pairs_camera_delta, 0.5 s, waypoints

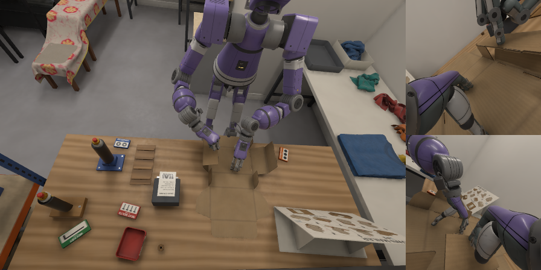R 62 65 955, 21 70 68, 78 30 -55, 0, tips 21 44 80, 17 49 125, 6 43 75, -10 40 66. L 173 134 1037, -13 55 82, 22 -79 57, 96, tips 15 13 122, 21 -105 125, 4 -106 125, -12 -107 122. Base. Camera 937, 12 -53 -84

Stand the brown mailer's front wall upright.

R: position x=-22 y=-53 z=-59 rotation rx=-0.1 ry=-10.5 rz=+4.0 thumb thumb_x=+0 thumb_y=+0 thumb_z=+0 index index_x=+0 index_y=-1 index_z=+0 middle middle_x=+0 middle_y=+0 middle_z=+0 ring ring_x=+0 ring_y=+0 ring_z=+0 | L: position x=-1 y=+6 z=+20 rotation rx=+1.2 ry=+0.3 rz=-0.1 grip=-8 thumb thumb_x=+4 thumb_y=-6 thumb_z=+2 index index_x=+1 index_y=-2 index_z=-1 middle middle_x=+1 middle_y=+9 middle_z=+3 ring ring_x=+0 ring_y=+1 ring_z=+0 | base forward=+0 left=+0 turn_left=+0.0
